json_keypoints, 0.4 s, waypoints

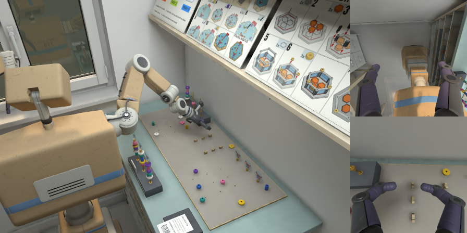R 151 -735 86, -2 -70 -72, -100 3 0, 48, tips 0 -33 130, 0 32 131. L 397 98 321, 0 0 -100, 0 -100 0, 126, tips 0 75 146, 0 -74 147. Base. Camera -953 -87 1001, 77 -32 -56, -42 -91 -5
{"right": {"points": [153.2, -651.1, 171.8, 184.7, -735.8, 85.9, 116.8, -733.8, 85.8], "thumb": [0.0, -32.5, 129.9], "index": [0.0, 32.0, 130.7]}, "left": {"points": [397.6, 97.3, 440.6, 397.3, 24.5, 320.4, 397.4, 170.6, 320.8], "thumb": [0.0, 74.6, 146.0], "index": [0.0, -74.1, 146.5]}, "base": [0.0, 0.0, 0.000]}

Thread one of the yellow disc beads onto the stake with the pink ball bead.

{"right": {"points": [29.0, -716.3, 131.2, 42.6, -811.2, 51.3, -24.0, -796.2, 51.4], "thumb": [0.0, -33.0, 130.0], "index": [0.0, 32.2, 130.6]}, "left": {"points": [397.5, 97.1, 440.3, 397.2, 24.4, 320.1, 397.3, 170.5, 320.5]}}
